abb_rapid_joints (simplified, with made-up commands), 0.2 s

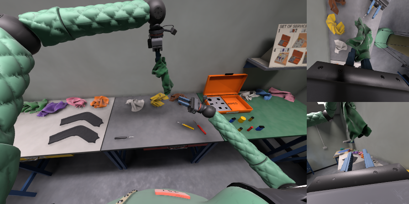R joints -1 45 -10 117 143 -40 -88, 641 -239 1098, 38 89 24, 92 -39 -1, 30. L joints 105 23 -88 101 106 -90 -16, 707 -87 1343, -1 -9 -100, -100 9 0, 18. Torso joints 820. Base. Head -5 44. Camera 145 -11 1582, 71 -6 -70, -9 -100 0
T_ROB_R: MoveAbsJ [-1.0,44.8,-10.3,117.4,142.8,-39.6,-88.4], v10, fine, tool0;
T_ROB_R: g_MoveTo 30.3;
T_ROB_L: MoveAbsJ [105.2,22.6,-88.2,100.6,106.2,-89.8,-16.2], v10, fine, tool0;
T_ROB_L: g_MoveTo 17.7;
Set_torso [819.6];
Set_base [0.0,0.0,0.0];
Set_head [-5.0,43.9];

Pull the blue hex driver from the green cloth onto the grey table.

T_ROB_R: MoveAbsJ [-1.0,37.9,-8.6,115.9,141.5,-44.1,-88.6], v150, fine, tool0;
T_ROB_R: g_MoveTo 32.2;
T_ROB_L: g_MoveTo 8.7;
